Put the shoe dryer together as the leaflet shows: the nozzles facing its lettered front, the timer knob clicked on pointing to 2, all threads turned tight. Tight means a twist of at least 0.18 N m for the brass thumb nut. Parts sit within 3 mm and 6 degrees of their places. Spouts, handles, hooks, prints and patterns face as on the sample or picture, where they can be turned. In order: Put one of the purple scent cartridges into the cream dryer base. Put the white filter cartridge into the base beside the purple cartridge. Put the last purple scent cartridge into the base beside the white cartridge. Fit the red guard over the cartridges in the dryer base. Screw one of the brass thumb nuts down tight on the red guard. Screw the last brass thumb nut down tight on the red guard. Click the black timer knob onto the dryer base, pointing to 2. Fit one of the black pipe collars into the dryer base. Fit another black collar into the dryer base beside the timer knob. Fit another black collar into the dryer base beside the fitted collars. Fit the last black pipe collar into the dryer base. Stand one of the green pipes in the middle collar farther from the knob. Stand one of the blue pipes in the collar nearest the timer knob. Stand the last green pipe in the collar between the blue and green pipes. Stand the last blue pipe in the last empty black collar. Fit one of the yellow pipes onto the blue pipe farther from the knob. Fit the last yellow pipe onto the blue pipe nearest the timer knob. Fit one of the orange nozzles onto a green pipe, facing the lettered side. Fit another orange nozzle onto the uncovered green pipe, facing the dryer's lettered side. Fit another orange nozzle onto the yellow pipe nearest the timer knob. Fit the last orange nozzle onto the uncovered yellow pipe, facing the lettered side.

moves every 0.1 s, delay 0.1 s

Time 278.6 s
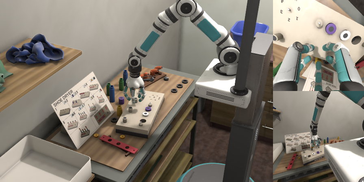C532 R489818727500600500425500434048t500468647i531490646m519526647r481526647l470490647e554677722

R471504540500495501500
R473507541500496501500
R478511537501497501500
R483514529501497501500
R490515518
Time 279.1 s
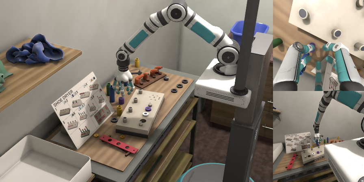C532 R473822750500600500431500428048t500468647i531490646m519526647r481526647l469490647e546689733

R496514510
R499509504
hold
R501499500500500500500
hold
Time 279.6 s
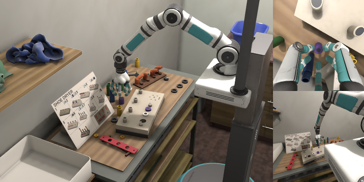C532 R470828755500600500432500427048t500468647i531490646m519526647r481526647l469490647e542695736

hold
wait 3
R501509501t500504500i497501500m498497500r502496500l504501500
R501518501t500506500i496502500m497496500r503495500l505502500
R501520500t500506500i496502500m497496500r504495500l505502500
R501516500t500506500i495502500m497496500r504495500l505502500
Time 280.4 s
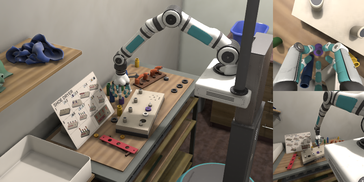C532 R470832755500600500432500427043t500471647i529491647m517524647r483524647l472491647e540698737

R502509500t500506500i495501500m497496500r504495500l505502500
R502503501t500506500i495501500m497496500r504495500l506502500
Rt500501500i495501500m497496500r501499499l506502500
Rt500500499i495502500m500500499l501500499
Rt500505498i497501498m497496498r504494497l505501497
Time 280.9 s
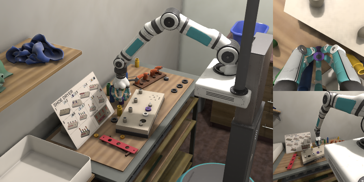C532 R470837755500600500432500427031t500477648i523493647m514519648r486520648l478493648e539701737

Rt500509496i492503495m494492495r507489495l510503495
R501498500t500511496i489504494m492489494r509487494l514504494
R501491499t500509496i491503495m493491495r507489494l511503495
R502482498l510503495
R506471491500502500500i491503496
R510464481500504500500
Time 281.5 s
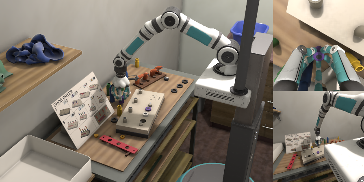C532 R470834755500600500432500427029t500479647i522493646m514519647r487518647l479494647e540699736

R515465469500510500500
R520472460500516500500
R523478456500521500500t500509496i490504495m492490495r508488494l511503495
R525481454499524500500t500510495i488504494m492489494r508487493l513504494
R526483454499526500500t500511495i487504494m491488493r509486493l514504493
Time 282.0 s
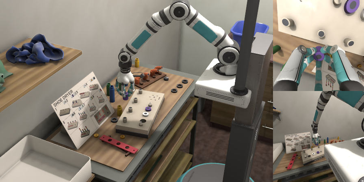C532 R478818737499600501416500445029t500479647i522493646m514519647r487518647l479494647e550682726

R527486455500527499500r509486492
R528490454500527499500
R527494452499526500500
R526498452499525500500
R525503454499523500500
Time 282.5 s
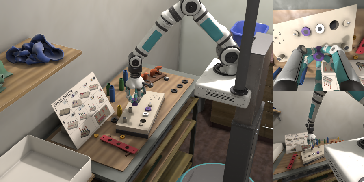C532 R492811710500600501400500492029t500479647i521493646m514519647r487518647l479494647e560672714

R521510460499518500500
R517516469499513499500
R511518482499507500500
R506516492
R503510498500500500500
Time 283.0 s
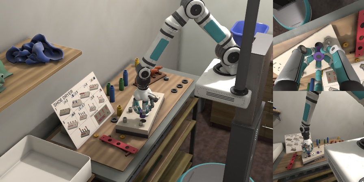C532 R501818690500600500403500522029t500479647i521493646m514518647r487518647l479494647e560673704

hold
hold
R501499500
Ri488505493
hold
hold
